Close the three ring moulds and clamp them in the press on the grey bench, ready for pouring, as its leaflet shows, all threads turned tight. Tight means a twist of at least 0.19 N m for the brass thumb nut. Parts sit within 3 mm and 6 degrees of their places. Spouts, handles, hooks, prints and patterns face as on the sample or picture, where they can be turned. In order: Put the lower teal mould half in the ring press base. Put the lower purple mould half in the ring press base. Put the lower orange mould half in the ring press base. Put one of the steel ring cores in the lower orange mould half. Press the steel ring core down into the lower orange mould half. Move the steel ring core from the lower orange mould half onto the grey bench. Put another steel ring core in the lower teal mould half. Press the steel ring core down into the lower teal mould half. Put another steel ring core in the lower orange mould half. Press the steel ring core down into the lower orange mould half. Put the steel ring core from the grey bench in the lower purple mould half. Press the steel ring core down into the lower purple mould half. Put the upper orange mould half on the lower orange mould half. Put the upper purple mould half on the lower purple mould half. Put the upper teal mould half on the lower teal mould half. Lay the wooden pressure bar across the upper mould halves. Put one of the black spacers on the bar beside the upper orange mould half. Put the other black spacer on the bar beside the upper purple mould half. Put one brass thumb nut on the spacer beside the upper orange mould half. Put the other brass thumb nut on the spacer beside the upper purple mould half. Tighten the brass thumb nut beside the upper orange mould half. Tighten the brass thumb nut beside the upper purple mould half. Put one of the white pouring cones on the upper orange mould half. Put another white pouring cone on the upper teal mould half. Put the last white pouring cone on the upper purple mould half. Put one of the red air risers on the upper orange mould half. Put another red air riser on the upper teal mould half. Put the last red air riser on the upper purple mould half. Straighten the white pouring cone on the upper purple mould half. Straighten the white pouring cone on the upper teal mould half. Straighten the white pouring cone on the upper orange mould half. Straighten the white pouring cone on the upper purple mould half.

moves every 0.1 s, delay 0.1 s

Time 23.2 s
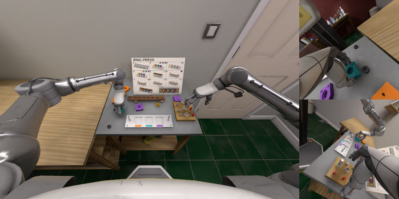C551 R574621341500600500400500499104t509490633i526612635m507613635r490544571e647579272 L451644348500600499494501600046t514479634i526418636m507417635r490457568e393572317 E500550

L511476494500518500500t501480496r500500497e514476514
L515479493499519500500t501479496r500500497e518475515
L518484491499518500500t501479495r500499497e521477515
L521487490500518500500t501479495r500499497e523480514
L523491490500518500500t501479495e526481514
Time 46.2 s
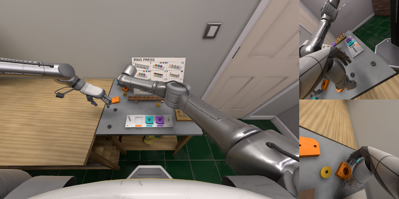C551 R452645404511598518416500554061t512512634i526590636m507589635r489543571e534583324 L430622340500600500400500499062t512488634i526410635m507411635r489456571e365521284 E500550

R501503498t501505500i500495500m500495500e494497498
Re496497499
Rt501505500i500495500m500495500
R502499498t501504500i500495500m500495500
Ri500495500m500495500
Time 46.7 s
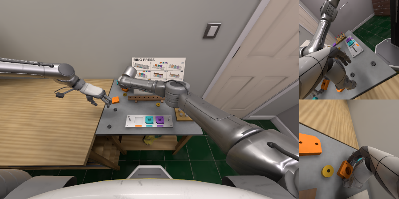C551 R452647404511598518415500553052t513517634i526585636m507585635r489543571e533581325 L430622340500600500400500499062t512488634i526410635m507411635r489456571e365521284 E500550

Rt500502500i500498500m500499500
Rt501511499i499496499m500496499r500501498
R501497498t501520497i499492499m500493498r500500497
R501491498500496501500t502522496i499490498m500491497r500500497e500491503
R502483497500492501500t501522496i499488498m499489497r500500497e506486507
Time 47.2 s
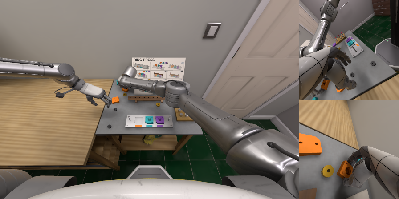C551 R452646403511598518415500552047t513519634i526582636m507582635r489544569e533581325 L430622340500600500400500499062t512488634i526410635m507411635r489456571e365521284 E500550

R505477493500487500500t501521496i499487498m499488497r500500497
R507475488500483500500t501521496r500500497
R509478482500482500500t501521496r500501497
R511482477499481500500t501522496i499489498m500490498r500501497
R512487475499481500500t501522496r500501497
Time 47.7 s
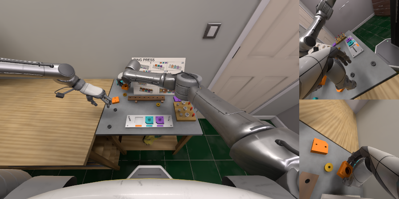C551 R454636398506598521404500527045t514520634i526581635m507581635r489544564e544575330 L430622340500600500400500499062t512488634i526410635m507411635r489456571e365521284 E500550

R513492473499481500500t501522495r500501497
R513496472499481500500t501522495
R513497473499481500500t501522495r500501498
R513499473499481500500t501521495r500501499
R513501472499481500500t501521495
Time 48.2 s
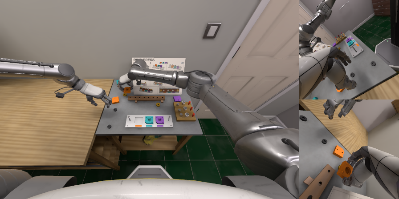C551 R460633385498598521400500492045t514520634i526581635m507581635r489546560e559574332 L430622340500600500400500499062t512488634i526410635m507411635r489456571e364521284 E500550

R513501472499481500500t501521495r500501500
R513500473500481500500t501521495
R513501473500481499500t501521496
R513501473499481499500t501521496
R513501473499481500500t501521496
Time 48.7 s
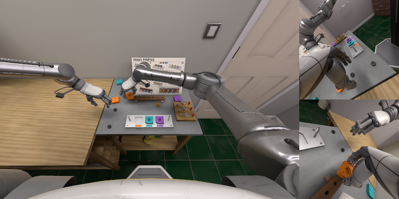C551 R466634370492598520409501458045t514520634i526581635m507581635r489547560e568575331 L430622340500600500400500499062t512488634i526410635m507411635r489456571e364521284 E500550

R513501473499481500500t500521495
R513502473499481499500t500522495
R512501473499481499500t500522495
R512501473499481500500t500521496
R513501474499481500500t500521496
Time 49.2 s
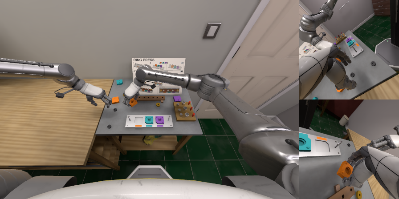C551 R473635356485598515430501429045t514520634i526581635m507581635r489547560e572577330 L430622340500600500400500499062t512488634i526410635m507411635r489456571e364521284 E500550

R513501473500481500500t500521495
R512502473500481500500t500522495
R512502473499481499500t500522495
R513502474499481499500t500521496e500499500
R513503474499481499500t500521496e500499500
